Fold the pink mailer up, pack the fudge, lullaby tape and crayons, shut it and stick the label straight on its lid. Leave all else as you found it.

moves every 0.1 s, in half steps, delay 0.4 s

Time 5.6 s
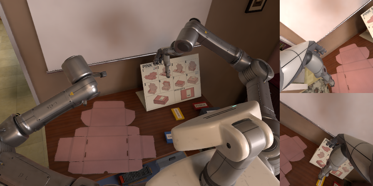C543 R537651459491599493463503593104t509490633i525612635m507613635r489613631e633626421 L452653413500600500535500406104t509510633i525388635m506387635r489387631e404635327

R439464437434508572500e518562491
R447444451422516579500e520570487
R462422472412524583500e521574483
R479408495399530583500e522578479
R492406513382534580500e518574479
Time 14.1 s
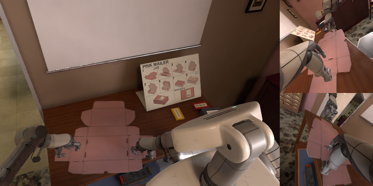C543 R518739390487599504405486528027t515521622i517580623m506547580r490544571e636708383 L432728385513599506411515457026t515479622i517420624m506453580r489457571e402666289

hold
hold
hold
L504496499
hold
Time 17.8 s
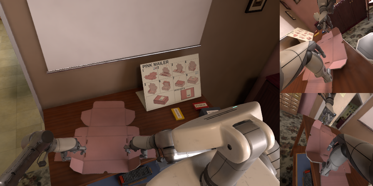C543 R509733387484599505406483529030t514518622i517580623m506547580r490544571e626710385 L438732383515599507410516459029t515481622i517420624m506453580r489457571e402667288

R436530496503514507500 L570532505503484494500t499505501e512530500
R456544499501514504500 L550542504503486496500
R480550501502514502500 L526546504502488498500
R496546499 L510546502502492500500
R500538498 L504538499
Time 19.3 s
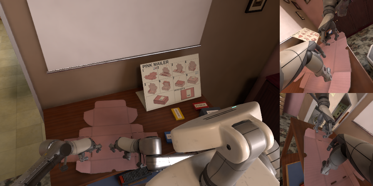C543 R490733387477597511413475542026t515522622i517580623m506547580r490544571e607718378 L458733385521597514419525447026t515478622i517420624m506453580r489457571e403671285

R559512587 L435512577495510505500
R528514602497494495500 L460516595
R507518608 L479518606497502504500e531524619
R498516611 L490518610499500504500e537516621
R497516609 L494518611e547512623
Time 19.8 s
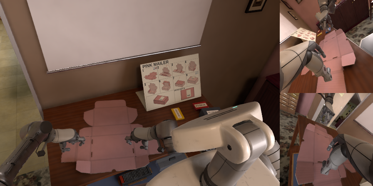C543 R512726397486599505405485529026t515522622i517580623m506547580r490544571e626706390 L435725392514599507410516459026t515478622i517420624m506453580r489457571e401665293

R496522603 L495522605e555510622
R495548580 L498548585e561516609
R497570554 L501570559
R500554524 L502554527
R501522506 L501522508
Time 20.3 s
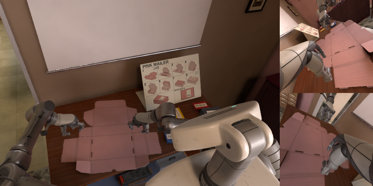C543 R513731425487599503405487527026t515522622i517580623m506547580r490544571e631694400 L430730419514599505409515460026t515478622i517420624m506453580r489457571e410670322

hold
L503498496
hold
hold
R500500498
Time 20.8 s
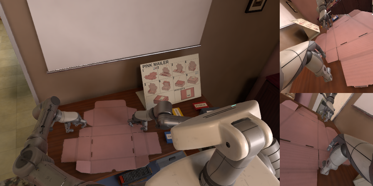C543 R513741436487599503405486527026t515522622i517580623m506547580r490544571e628693402 L429741430513599505409514460026t515478622i517420624m506453580r489457571e421673339

R500500498
hold
hold
R519508517502494500500 L525510496500494500500
R533518532502488500500 L548518494500488500500
R524516526500490500500 L547514496500490500500
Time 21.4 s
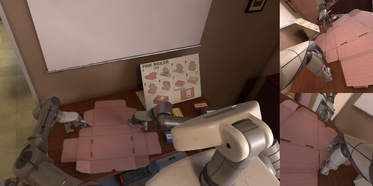C543 R513742435487599504405486528026t515522622i517580623m506547580r490544571e628694401 L429741430513599506409514460026t515478622i517420624m506453580r489457571e421673338

R503506509 L531504499
R490504498t499497502 L518500501
R486504498 L512500500
R485500495t500499502 L504494499
R483496495 L496488497
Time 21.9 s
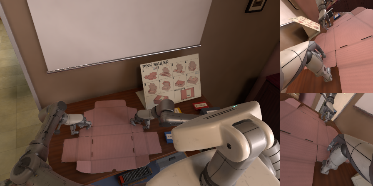C543 R516744440486599503403486522024t515523621i517580623m506547580r490544571e630690404 L437743429512599506412514455026t515478622i517420624m506453580r489457571e420677334

R479490495 L490482498t501496500
R477482494t500502501 L485478495
R477470494501500504500t500501500 L485470495502498498500t500499500
R477464492 L491462494503498496500t500501500
R473458492501502506500 L504458499503498496500
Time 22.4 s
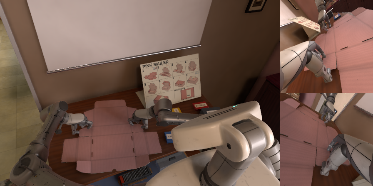C543 R513743440487599503403487522028t515519623i517580623m506547580r490544571e627690405 L437742429512599506412514455027t515480622i517420624m506453580r489457571e419677334

R470458495t500500499 L516458501503498496500
R480472497501502504500 L516472501e494488501
R492488499e491494507
R500498498 L502496498
hold
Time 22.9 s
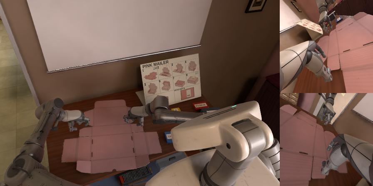C543 R506735438484599504404483522027t515521623i517580623m506547580r490544571e623690406 L436734429514599508413516454026t515479622i517420624m506453580r489457571e417674332

hold
hold
hold
R505498497
hold
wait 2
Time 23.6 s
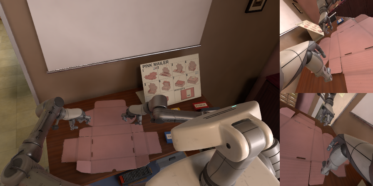C543 R504733438483598504404482523027t515521622i517580623m506547580r490544571e621689407 L437732429515598508413517454026t515479622i517420624m506453580r489457571e415672331

R532514505498500498500 L498540500497500504500
R559532510499498496500 L494576501495500505500
R571548512499498494500 L498570500
R561550510499498496500 L502534498
R536538502498498498500 L503510496
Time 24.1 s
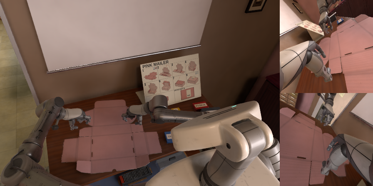C543 R504733438483598504404482523027t515521622i517581623m506547580r490544571e622689407 L437732429515599508413517454026t515479622i517420624m506453580r489457571e415672331

R512520498
R500508498
hold
hold
R494500499 L508500499
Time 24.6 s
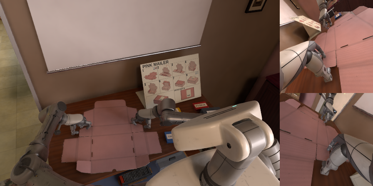C543 R518743440486599503403486521027t515521622i517581623m506547580r490544571e631688404 L436744429513599506413514454026t515479622i517420624m506453580r489457571e420677334

R486500498t500501501 L514500500
R485500495 L518502501
R487500496 L516502501
R490500496 L512502500500500500500t500499501
hold
Lt501495501
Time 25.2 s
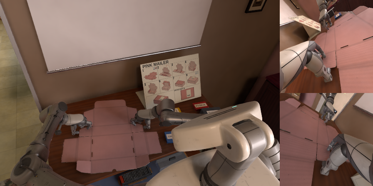C543 R516744440486599503403486521027t515521622i517581623m506547580r490544571e630689405 L437744429513599506413514453027t515479622i517420624m506453580r489457571e420677334

Rt501506500 Lt501494501
L507502497t501493501
R495498495t501507500 L505498497
R488492496t501508500 L500492498t501492500
R481484495 L494486497t501492499
R473476494t502510499 L488478496t502491499
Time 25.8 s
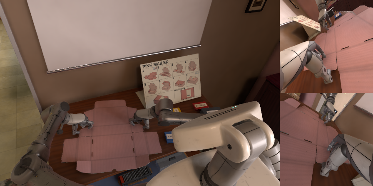C543 R515744440487599503403487521030t514517622i517581623m506547580r490544571e628689405 L438744430512599506412513454031t514483622i517420624m506453580r489457571e420677334

R469468491502500502500 L489470494503500496500t502490498
R467462491501500504500t502512498 L492462497t502489498
R463456490501502506500 L506458499503498494500
R461456492501504506500t502513497 L520456503503496494500t502488497
R469470493t503515497 L520472501e496492501
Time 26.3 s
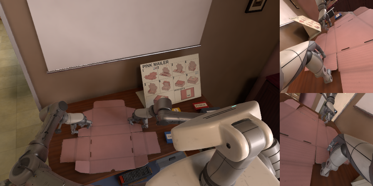C543 R512742440487599503403487521031t514517623i517581623m506547580r490544571e627689406 L436742429512599506413513453030t514483624i517420624m506453580r489457571e419676333

R483490495499502504500t503517497 Lt502488498e501496506
Rt502513499 Lt502492499
hold
Lt501495500
hold
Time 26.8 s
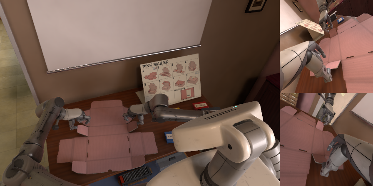C543 R505732439485599504404484522028t515520622i517581623m506547580r490544571e622687408 L437732429514599508414517453025t515478621i517420624m506453580r489457571e416673331

R482496497501502504500t501509501 L516494503501498496500t501496501
R464480494503506509500 L534476505503494492500t500497501
R445476491502510511500 L553474509506490491500
R433492491502512511500t501506501 L567488513506488491500t500497501
R429508490502514511500t500501501 L573508514506486491500t500499501
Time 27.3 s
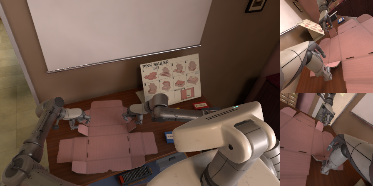C543 R505732439484599504404484523025t515523621i517581623m506547580r490544571e622687408 L436732429515599508414517452023t516476621i517420624m506453580r489457571e416673331

R431524491505516509500t500498501 L573522512505484493500t500501501e511526494
R445536491503516505500t499496500 L560536506505484497500t500502500
R466546495502516502500t499495500 L538544504502486498500t500502500
R488546498502512502500t499495500 L518548503500490500500t500503500
R498544500t499495500 L506544501500494500500
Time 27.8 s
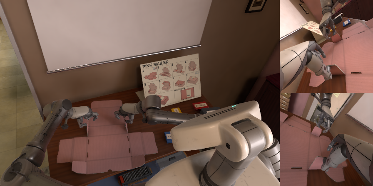C543 R493729438479598506407478529018t516530622i517581623m506547580r490544571e611694405 L447729432519597512418523447022t516474622i517420624m506453580r489457571e416676328

R502530500t499495500 L502530500t500503500
R502516498 L500514498
R504490499t499496501 L498488498502502500500t499503501
R510462500500494500500 L494460497500506500500t499504501
R524438502500490498500t499496501 L479438495500510502500
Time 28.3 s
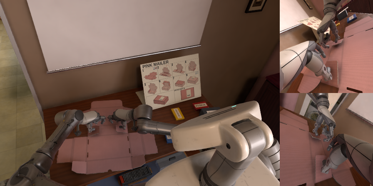C543 R483740437477597510412475540024t515524622i517581623m506547580r490544571e601704396 L458740434520597516426525438024t515477622i517420624m506453580r489457571e419682327

R544432503499488496500 L461432490497512506500
R567440499497486491500t500501500 L442440481495514507500t500499500
R586448492496482489500e579430549 L424448469492518509500
R597466475496482489500e588440532 L419466448492518509500
R596486455496484489500 L425486427494516509500
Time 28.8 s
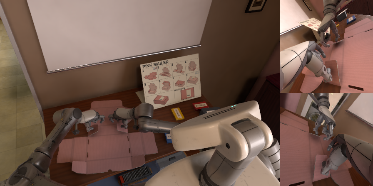C543 R485735437477597510410475537028t515519623i517581623m506547580r490544571e604701399 L455735433520597515424525441028t515480622i517420624m506453580r489457571e417680327

R585504429495488491500 L442504408495512507500
R566512407497492493500t500501500 L467512393e468488424
R544514394 L492512387498504502500e468486408
R529514385498498498500 L508514386
R521514384 L517514385
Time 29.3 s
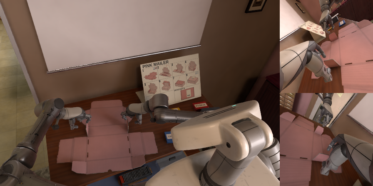C543 R505725433483598505405483525028t515520623i517581623m506547580r490544571e624688407 L437725423514599509415517451027t515479622i517420624m506453580r489457571e410670322

R519516384 L521516386498500500500
R517532397 L519530398
R513560419 L515558419
R508562449 L510562449
R506536477 L505536479
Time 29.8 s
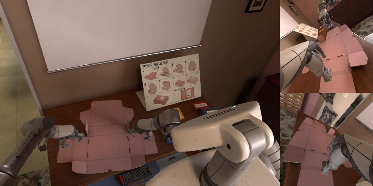C543 R516728409486599504403485522027t515521623i517581623m506547580r490544571e634697396 L433728398512599507412514454027t515479622i517420624m506453580r489457571e402666297

R503510494 L503508496e499498504
hold
hold
hold
R500506500 L510500500
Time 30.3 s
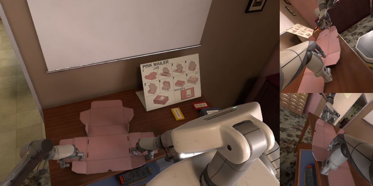C543 R518739389486599503403486522027t515521623i517581623m506547580r490544571e636708383 L436739378513599506413514454027t515479622i517420624m506453580r489457571e402667283

R498512500500498500500 L518504501
R494510499 L520502501
R490500498 L518498501
R490490496 L514490500
R492482497 L512486500
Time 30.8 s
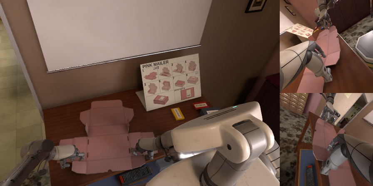C543 R518740389487599503403486522027t515521623i517581623m506547580r490544571e636708383 L437740378513599506412514454027t515479622i517420624m506453580r489457571e402666283

R494476497500500502500 L510482500502500498500
R492474499499500504500t501503499 L510480500503500496500t501497500
R484464497501502504500 L518470501503498496500t501496500
R480460497501504504500t501504499 L524462504503496496500
R485470495 L520470501t501495499
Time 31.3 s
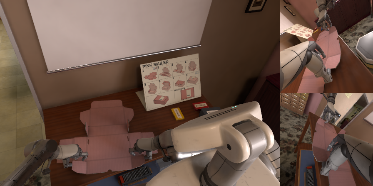C543 R516739389487599503403486521029t514519623i517581623m506547580r490544571e634708384 L440739378512599506412514454029t514482622i517420624m506453580r489457571e402667284

L510488500
hold
hold
hold
R482484497501504504500 L522482504503496496500
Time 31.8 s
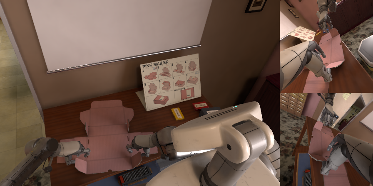C543 R512732388484599503404484522027t515521622i517581623m506547580r490544571e630708386 L444732379515599508414517453027t515479622i517420624m506453580r489457571e401664282

R458470495503508509500t500502500 L545468507505492493500
R440476492502512511500 L563476510506488491500
R433496491502514511500t500502501 L571496512506486491500
R431518491503516509500 L573518512503486492500t500500501
R435532489503516507500 L567532511503486496500
R457544493503514505500t500499500 L549542508502486498500
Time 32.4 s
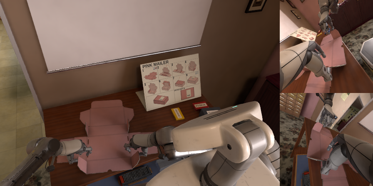C543 R508729388481598505405481525026t515522622i517581623m506547580r490544571e625710386 L448729380517598510415520451025t515478622i517420624m506453580r489457571e401664282

R480548497502514502500t500499500e482522463 L526546504504486499500
R496546499 L510546502502490500500t500501500
R500540500t500499500 L504538499
R502526500 L502524500
R504504501t500498500 L500504500
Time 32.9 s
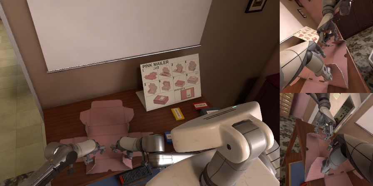C543 R491734386477597509410475536025t515523622i517581623m506547580r490544571e610719376 L464734383520597515423525441025t515478622i517420624m506453580r489457571e404672282

R508476499500496500500 L496474497502504500500t500502501
R514446500500492500500 L488448496500508500500
R534432501498488498500 L471434493497512504500
R554438505497486493500 L451438490495514505500
R574446516498484489500 L428444492495516507500
